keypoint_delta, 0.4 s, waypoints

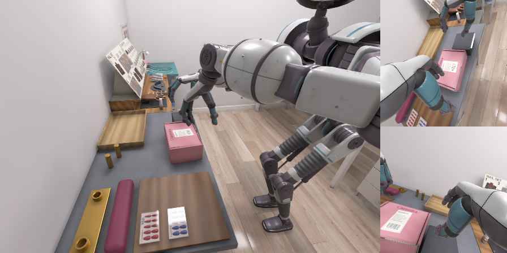R -50 392 868, -34 87 -35, -91 -39 -10, 69, tips 21 13 153, 30 102 155, 5 102 155. L 47 372 633, 22 96 -19, 83 -28 -49, 91, tips 21 -2 153, 30 -114 154, 6 -113 154. Base. Camera 1375, 0 54 84, 100 0 0

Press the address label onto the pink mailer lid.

R492478531505501500496498499t500501500i500501500m500501500 L519476461489518517470495513t500499500i500500500m500500500 B500500500
